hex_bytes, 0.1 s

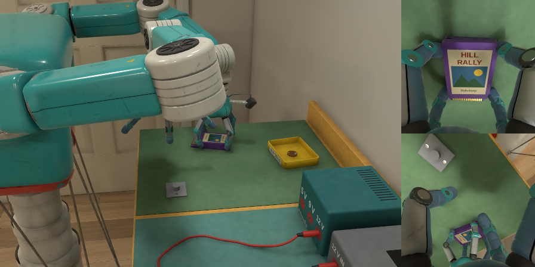R -74 422 798, 0 100 0, -9 0 100, 40, tips 0 -27 123, 96 0 108, 0 27 123, -96 0 108. L 33 511 931, 0 100 0, 60 0 -80, 80, tips 0 48 123, 43 0 123, 0 -45 123, -46 0 123. Base. Camera 1329, -1 47 88, 100 1 0

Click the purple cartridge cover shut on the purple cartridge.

800800800800800800AF78008008008008008008008008008008008008007FF7C88008008007C3800800800800800800800800800800800800800800800
